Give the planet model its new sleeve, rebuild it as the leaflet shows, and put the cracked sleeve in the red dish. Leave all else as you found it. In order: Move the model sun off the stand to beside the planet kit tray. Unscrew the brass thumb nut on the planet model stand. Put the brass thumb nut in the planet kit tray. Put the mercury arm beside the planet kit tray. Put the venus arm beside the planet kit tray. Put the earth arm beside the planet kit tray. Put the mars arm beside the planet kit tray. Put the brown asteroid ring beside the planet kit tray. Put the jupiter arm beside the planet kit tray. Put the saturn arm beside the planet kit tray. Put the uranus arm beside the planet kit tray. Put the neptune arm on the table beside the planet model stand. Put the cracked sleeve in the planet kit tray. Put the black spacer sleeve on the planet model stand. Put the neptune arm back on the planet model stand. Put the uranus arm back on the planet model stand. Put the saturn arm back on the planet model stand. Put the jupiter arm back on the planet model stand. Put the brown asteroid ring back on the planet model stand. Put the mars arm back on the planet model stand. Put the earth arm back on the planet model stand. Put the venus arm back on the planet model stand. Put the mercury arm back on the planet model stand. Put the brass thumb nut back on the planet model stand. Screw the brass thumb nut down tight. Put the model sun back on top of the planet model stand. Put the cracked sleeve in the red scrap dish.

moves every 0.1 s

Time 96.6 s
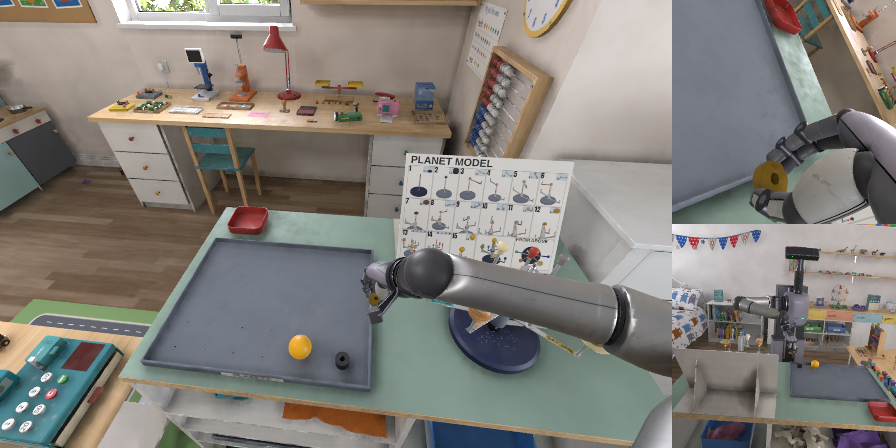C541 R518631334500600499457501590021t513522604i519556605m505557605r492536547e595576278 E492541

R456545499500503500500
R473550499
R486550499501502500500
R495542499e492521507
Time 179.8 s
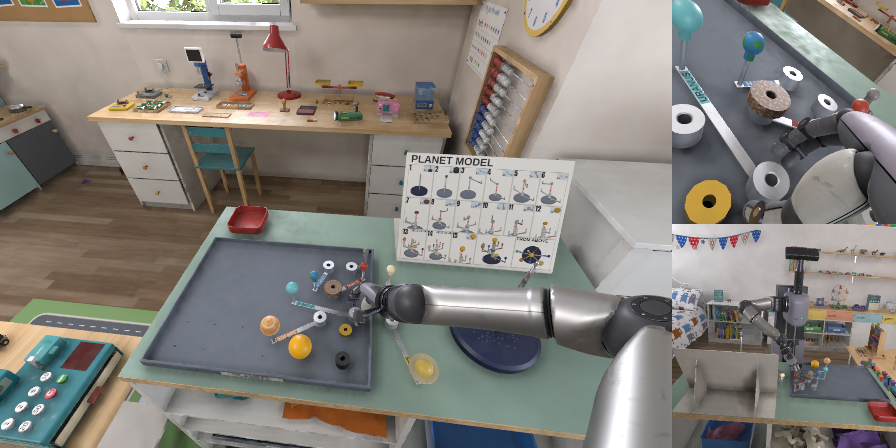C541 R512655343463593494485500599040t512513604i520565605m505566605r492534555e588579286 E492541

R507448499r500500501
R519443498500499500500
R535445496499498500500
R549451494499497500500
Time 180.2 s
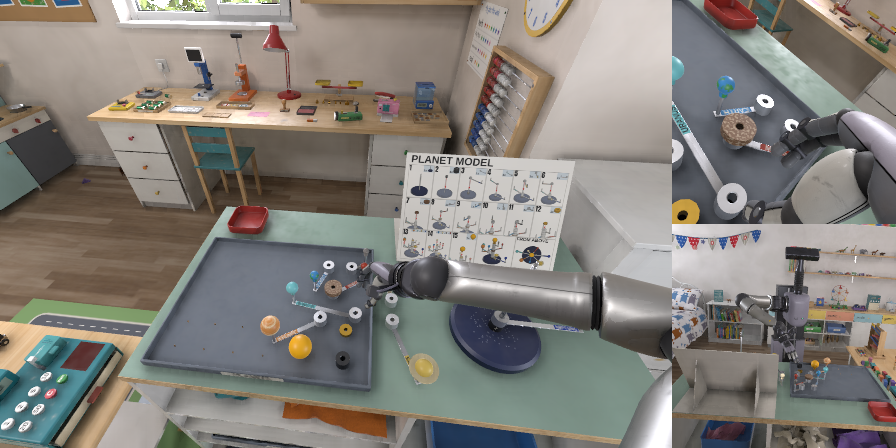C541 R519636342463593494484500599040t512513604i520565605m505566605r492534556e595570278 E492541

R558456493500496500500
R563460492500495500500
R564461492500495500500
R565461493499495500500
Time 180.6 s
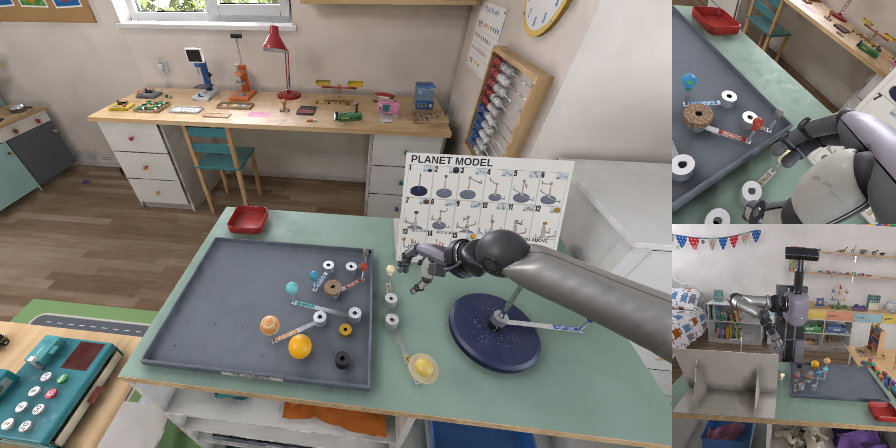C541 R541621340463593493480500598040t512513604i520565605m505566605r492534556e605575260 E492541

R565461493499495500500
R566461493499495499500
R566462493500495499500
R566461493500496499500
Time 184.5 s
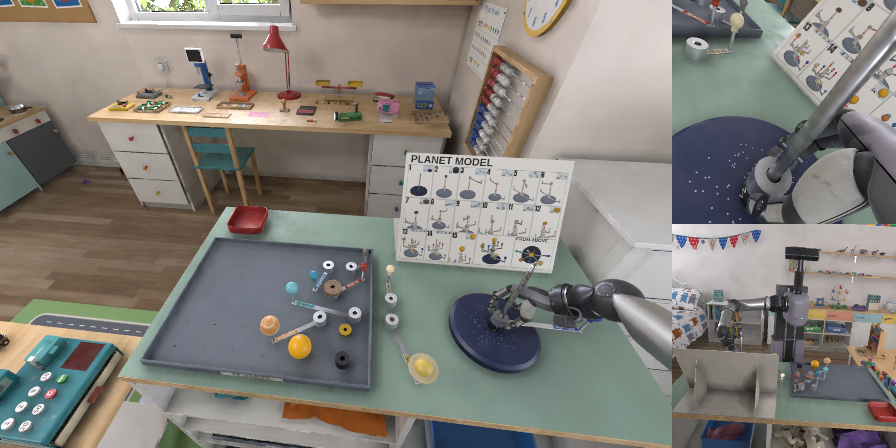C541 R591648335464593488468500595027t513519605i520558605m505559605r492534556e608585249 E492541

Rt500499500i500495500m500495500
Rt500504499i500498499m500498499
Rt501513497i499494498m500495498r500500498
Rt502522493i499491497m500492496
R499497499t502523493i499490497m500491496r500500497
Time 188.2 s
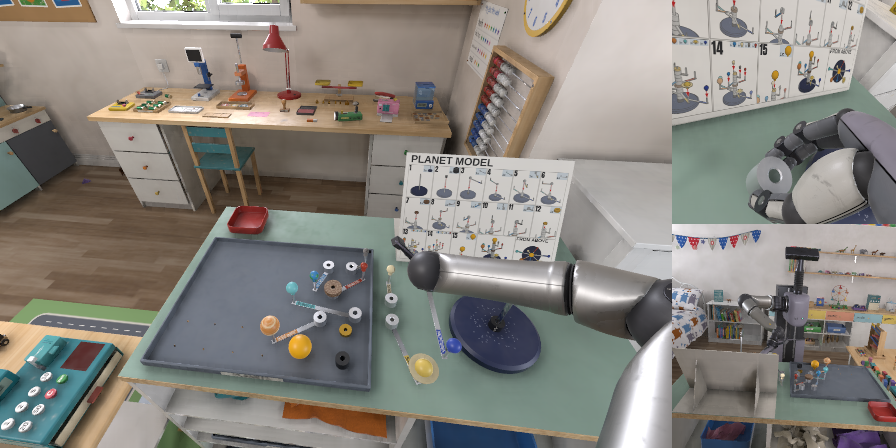C541 R556646357485593534592500540022t513521604i520556605m506557605r492536547e588571284 E492541

R499543498
R499532498
R499521499
R499514499
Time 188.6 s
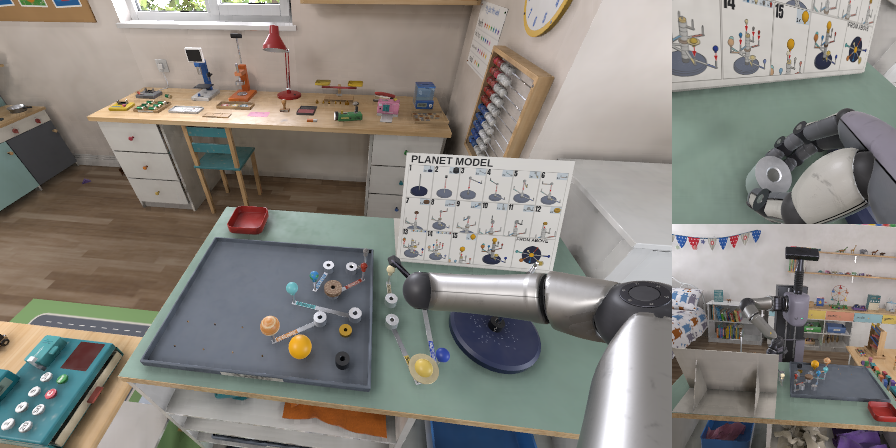C541 R556658357485593534592500540022t515521604i520556605m505556605r492536547e585576288 E492541

R500508499
hold
hold
Rt501522492m499490496
hold
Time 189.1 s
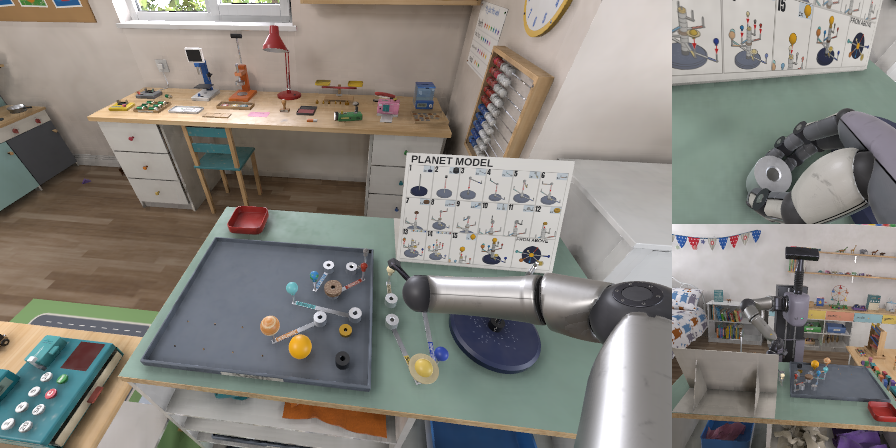C541 R556660357485593534592500540022t515521604i520556605m505556605r492536547e585577289 E492541

Rt500517495i498491497m500493497
Rt500506499i499497499m501497499
Rt500499500i500501500m501501500
Rt500498500i500502500m500502500
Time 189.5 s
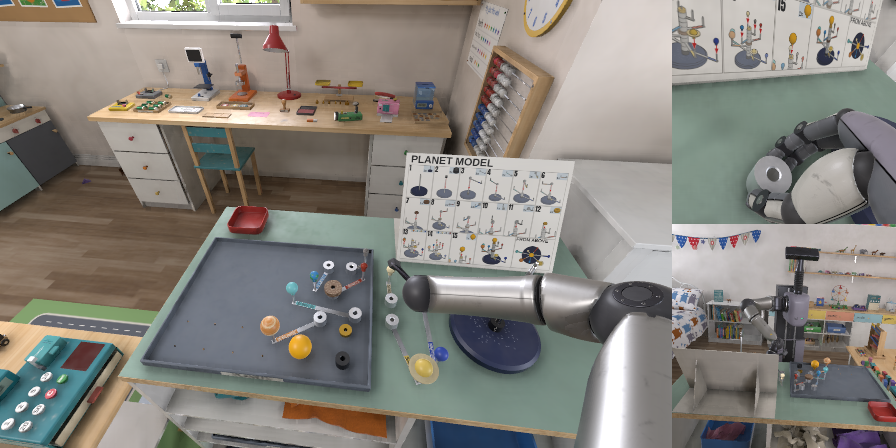C541 R556660357485593534592500540025t515519604i520557605m506557605r492536547e585577289 E492541

Rt500497500i500503500m500503500
R499499500t500496500i500504500m500504500
Rt499493500i500508500m500507500r500499504
Rt499495500i500506500
Rr500500505
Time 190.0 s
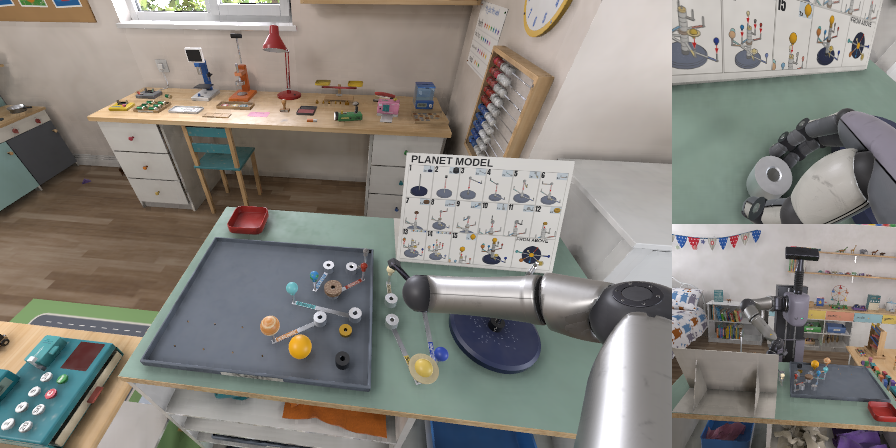C541 R556660357485593534592500540038t514513604i520565606m505564605r492535550e585577289 E492541

Rt499500500r500499505
R499496499
R499484499r500499503
R499468499
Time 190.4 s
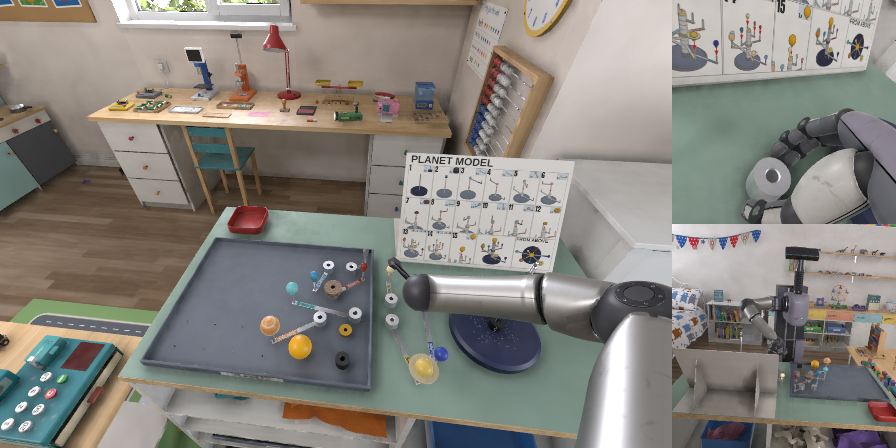C541 R556658357485593534592500540040t513513604i520565605m505565605r492534554e585576288 E492541

R500453499
R500444499
R501439499500498500500e516483480
R503437497500496500500
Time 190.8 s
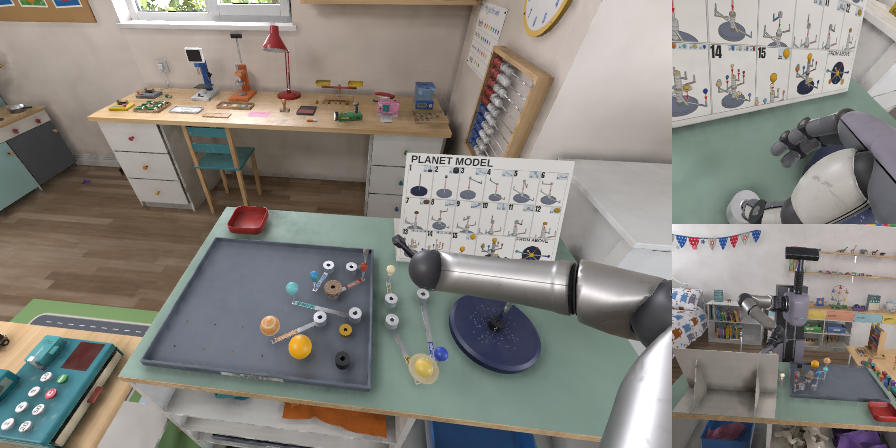C541 R556639357485593534591500540039t513513604i520565605m505565605r492534555e590569283 E492541

R510436493500490500500
R517437489500482500500
R526445484500472500500
R534454480500465500500
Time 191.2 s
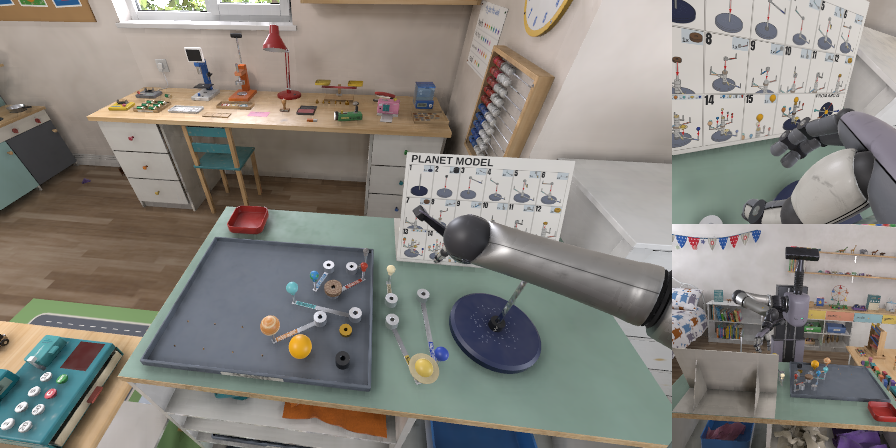C541 R562617353478593530582500558039t513513604i520566605m505565605r492534555e600568268 E492541

R538463477500460500500
R539467477500459500500
R538469477500458500500
R538468478500458499500
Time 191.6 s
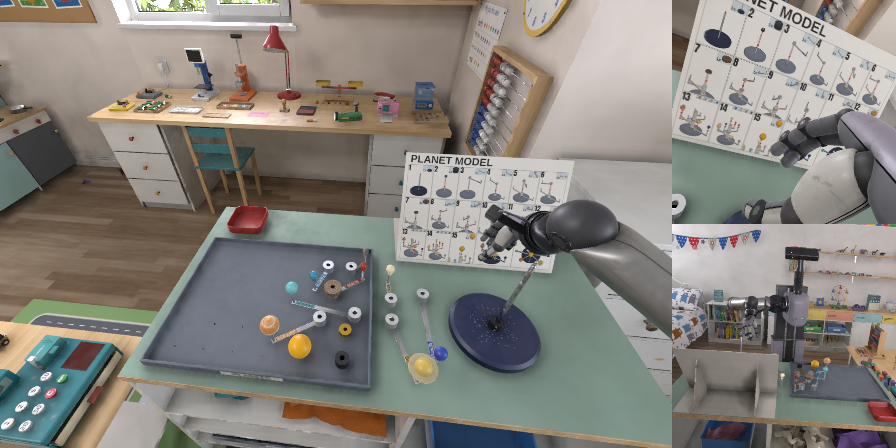C541 R575605345466593516545501590039t513513604i520566605m505566605r492534555e608583249 E492541

R537469478500458499500
R535471479501460500500
R528479483501467500500
R520487487501475500500
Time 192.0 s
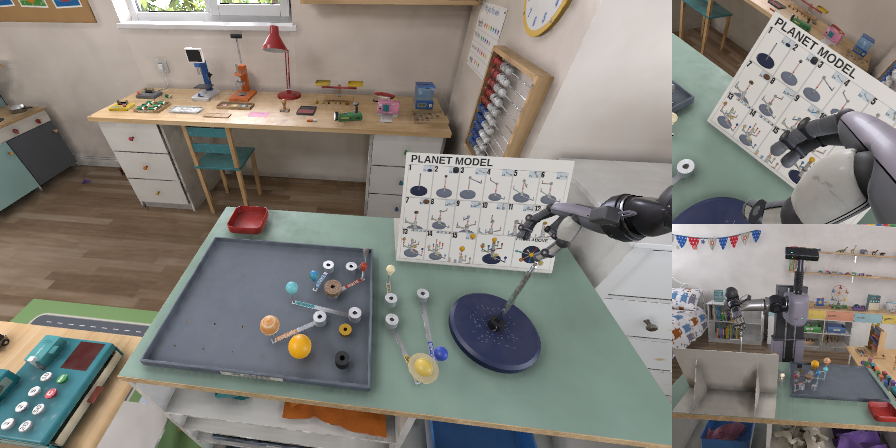C541 R588595337462592499498500600039t513513604i520566605m505566605r492534555e609585247 E492541

R510495493500486499500
hold
R500500499
hold
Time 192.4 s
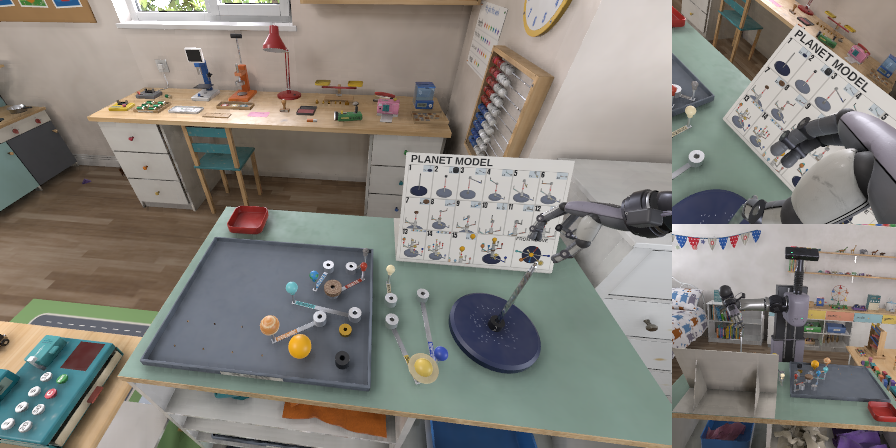C541 R591594335463593494486500599039t513513604i520566605m505566605r492534555e609584247 E492541

R499500499500500500500
R499502500
R499514500
R499529500
R499542500
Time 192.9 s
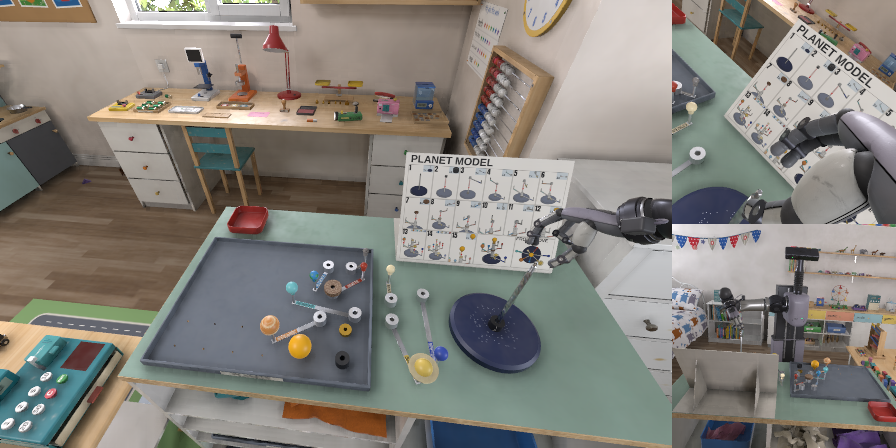C541 R591598335463593494485500599039t513513604i520566605m505566605r492534555e609586246 E492541

R499549499
R499553499
R499554499
R499554500
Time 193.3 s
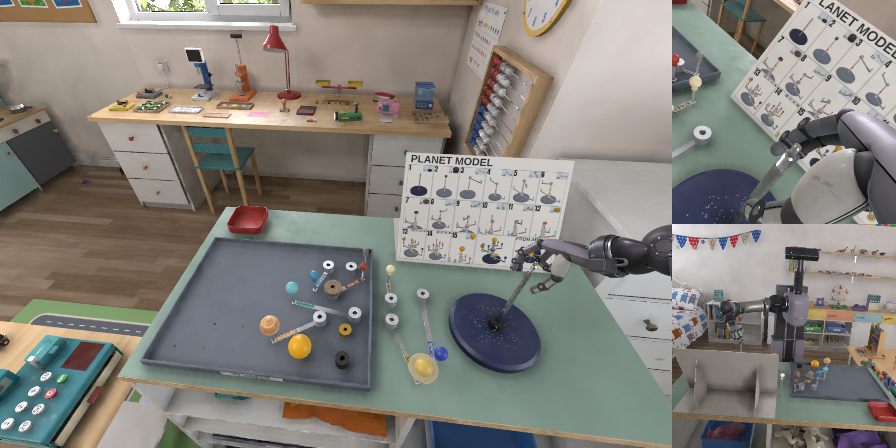C541 R591617335463593494485500599039t513513604i520566605m505566605r492534555e609592242 E492541

R499554500
R499554499
R499554499
R499552499
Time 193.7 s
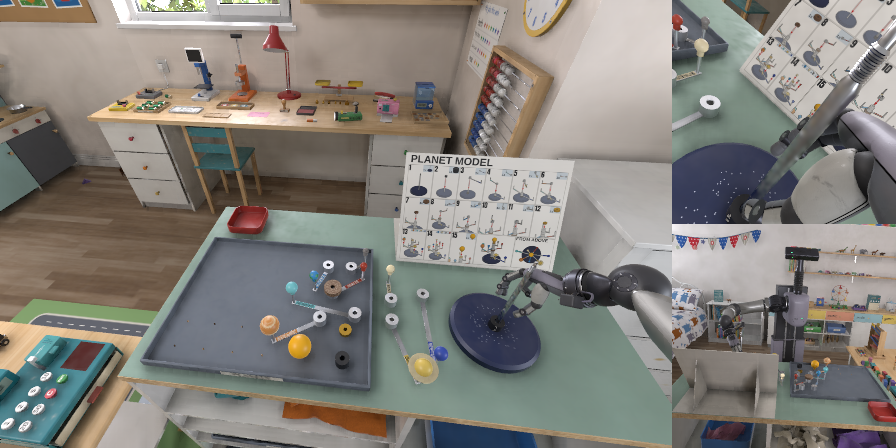C541 R591637335463593494485500599039t513513604i520566605m505566605r492534555e609594241 E492541

R499548500
R499539500
R500528500
R500515499
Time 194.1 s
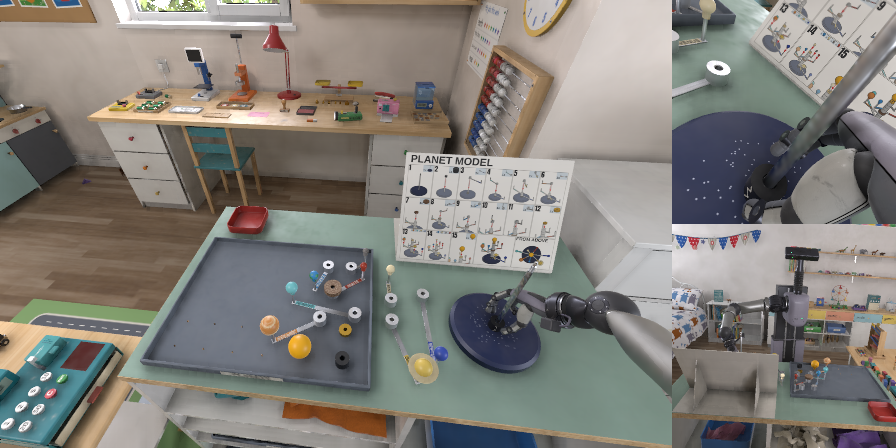C541 R591652335463593494485500599039t513513604i520566605m505566605r492534555e608592243 E492541

hold
hold
R499499500
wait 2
Rt499504500i500495500m500496500
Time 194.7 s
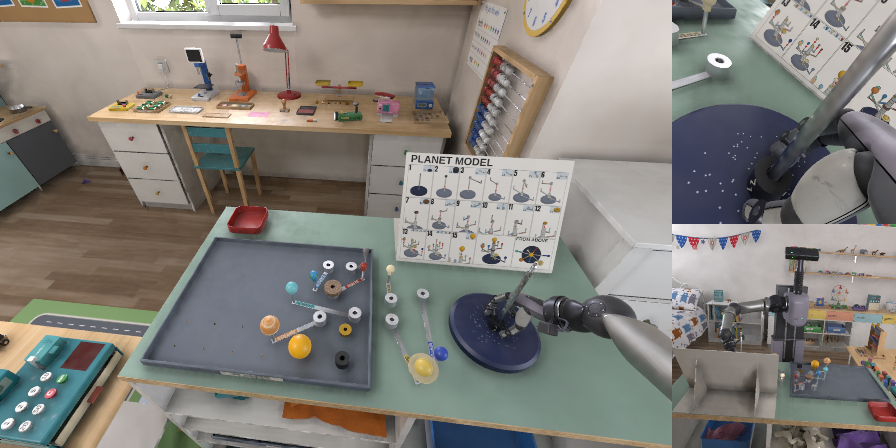C541 R591653335463593494485500599039t513513604i520566605m505566605r492534555e608592244 E492541

Rt499505500
Ri500495500m500496500
Rt500504500i500495500m500496500
Rt500504500i500495500m500496500
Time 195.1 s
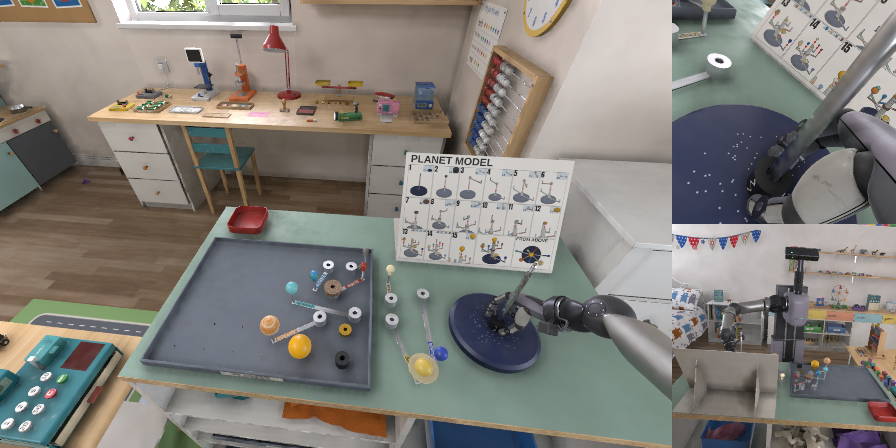C541 R591653335463593494486500599030t512518604i520560605m505561605r492534555e608592244 E492541

Rt500504500i500494500m500496500
Rt500499500i500494500m500496501
Rt500499500i500499500m500496501
Rt500502499i500498499m500501500
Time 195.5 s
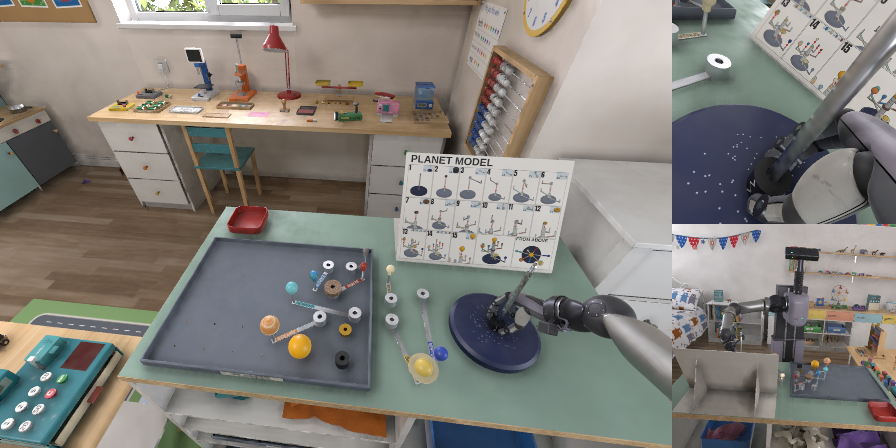C541 R591653335463593495486500599026t512518605i520556606m505557606r492534555e608592244 E492541

Rt501512497i499495498m500498498r500500499
Rt502520495i498490497m500494497r500500497
Rt502518496
R499497500t502516496
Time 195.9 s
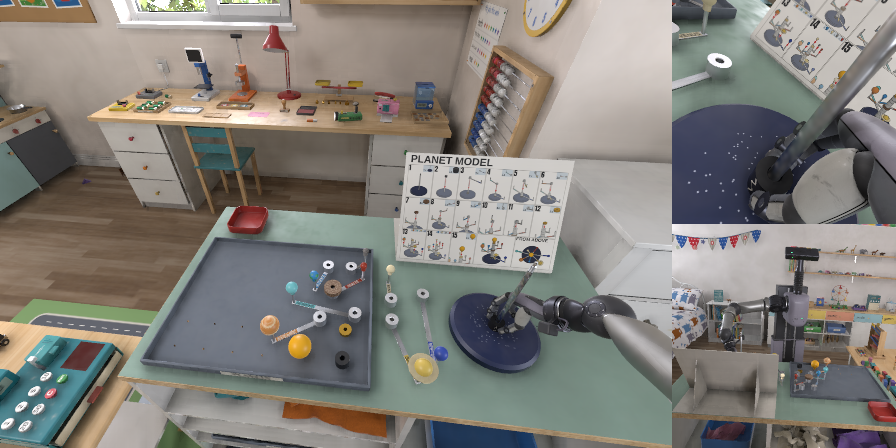C541 R591653335463593494485500599023t512521604i520556605m505557605r492534553e608592244 E492541

R499485500r500500498
R499472500r500500498
R499460500r500500498
R499455500t502518495i499489497m499493497r500500498
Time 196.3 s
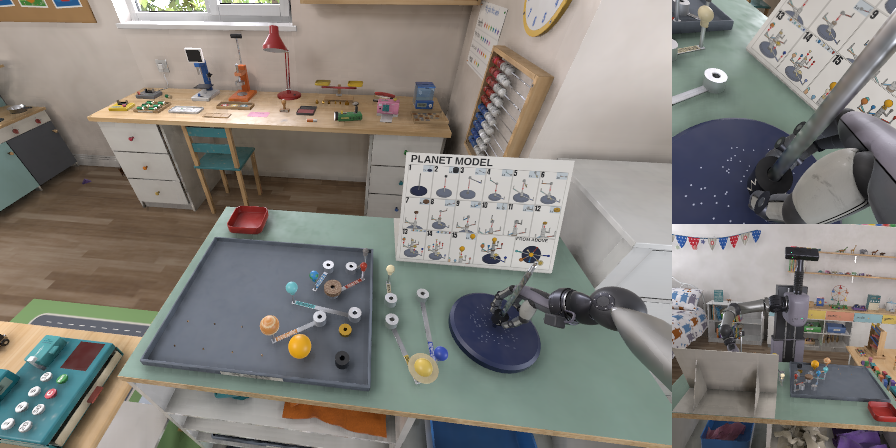C541 R591645335463593495485500599023t513521604i520556605m505557605r492534551e609593242 E492541

R499452500t502520494i499488497m499491497r500500498
R499452500t502522493i498487496r500500498
R499452500m500491497r500501498
R499452500
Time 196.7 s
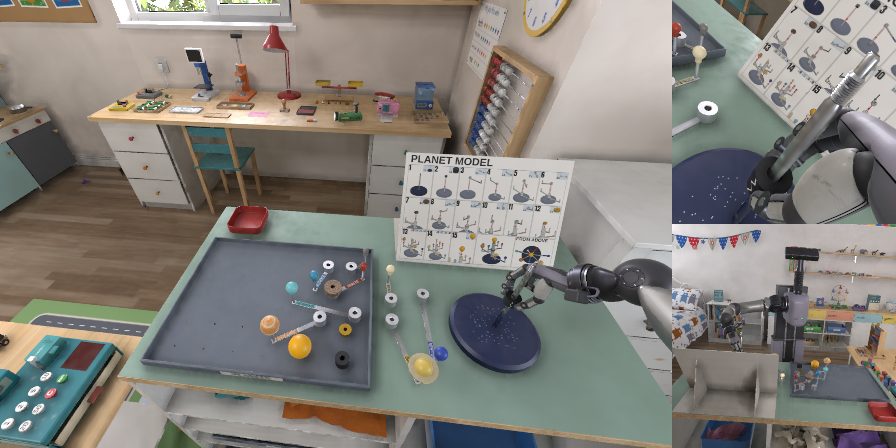C541 R591629335463593495486500599022t512521604i520555606m505556605r492534548e609592241 E492541

R499452500
R499452500
R499452500t502520494i499489497m500492497r499501499
R499452500t501516496i499491498m500495498
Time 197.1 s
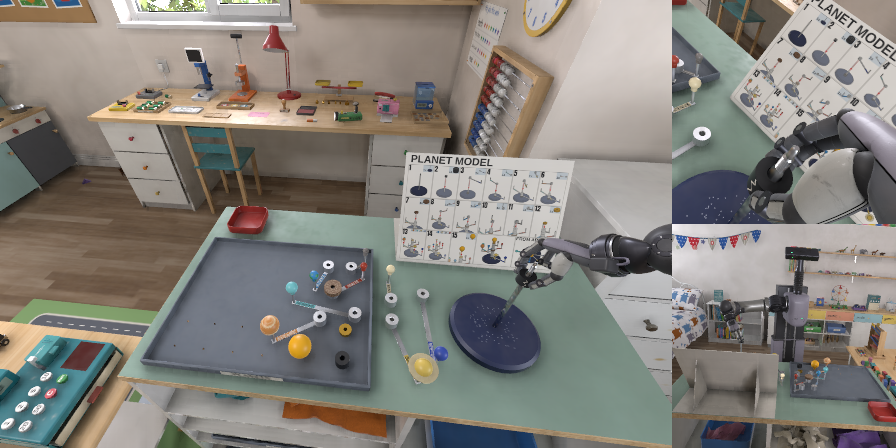C541 R591611335463593495486500599022t512521604i520555606m505556605r492535547e609589243 E492541

R498452501
R495454502i498491497r500501500
R479467507500498500500m500494498
R460483514500497500500
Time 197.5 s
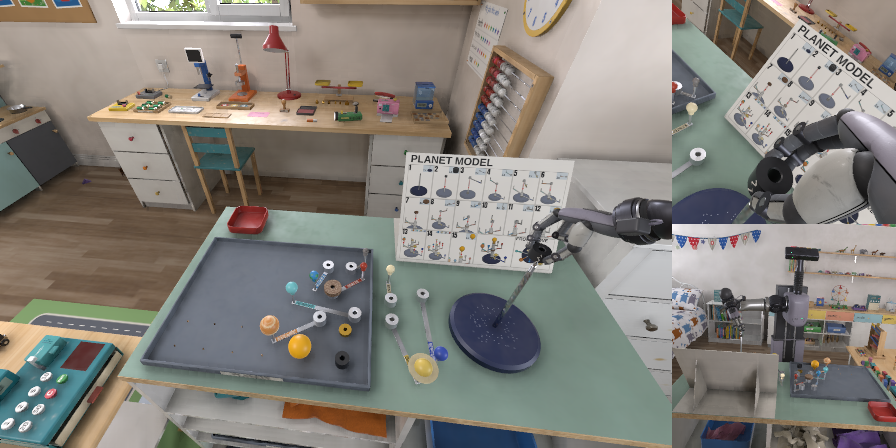C541 R589596336463593494485500599022t511521604i520555606m505557605r491536547e609584247 E492541

R443502520500496500500
R434516523499496500500
R431525524500496500500t503518495i498490497m500493497
R430527524500496500500t503520494i498489497m500492497
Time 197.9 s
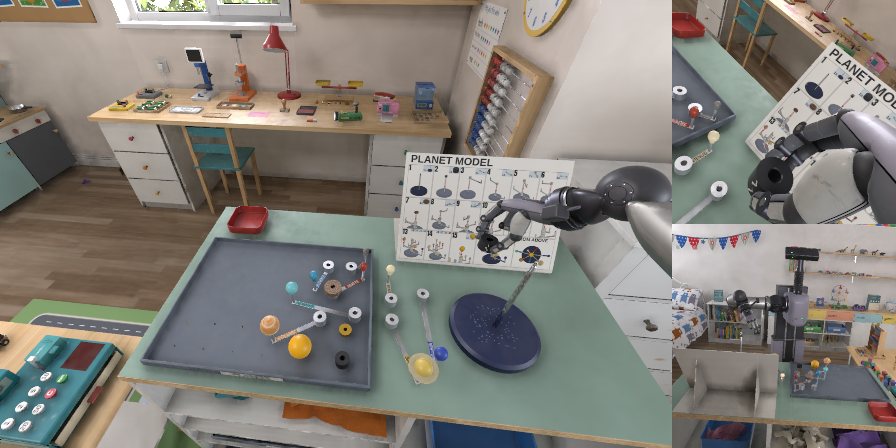C541 R567599344464593492480501598022t511521604i520555605m505557605r491537547e607576254 E492541

R430528524501496500500t504523492i498488496m500491496
R429527524500496501500m500491497
R429528524500496501500t503522493
R430528524501496501500i498487496
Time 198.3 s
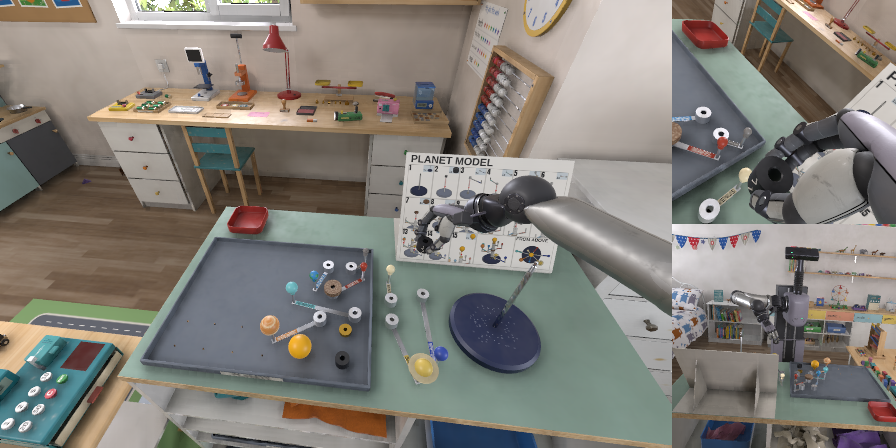C541 R543609352464593489475501597022t512522604i520556605m505557605r491537547e600567268 E492541

R430528524501496500500
R430527524501496500500
R430527524501496500500
R430527525501496501500
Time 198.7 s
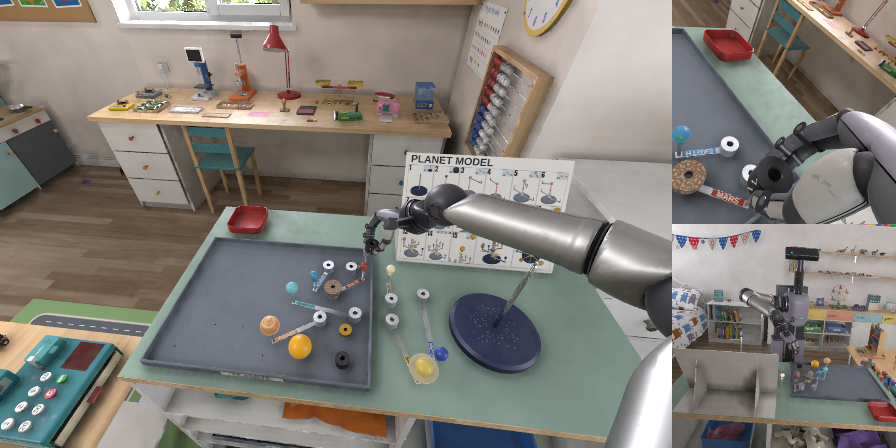C541 R518619361465593488470501595022t512521604i520556605m505556605r491537547e584562285 E492541

R430526525501496501500e445512542
R430526525501496500500
R430527524501496500500
R431528523501496500500
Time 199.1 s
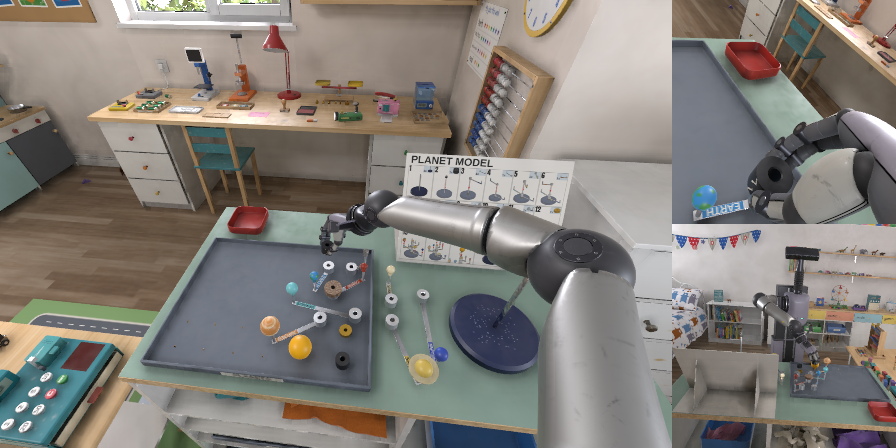C541 R493629370465593486465501594022t512521604i520556605m505556605r491537547e563567299 E492541

R436532522501496501500
R445538519501497501500
R462546513501498500500
R478550507
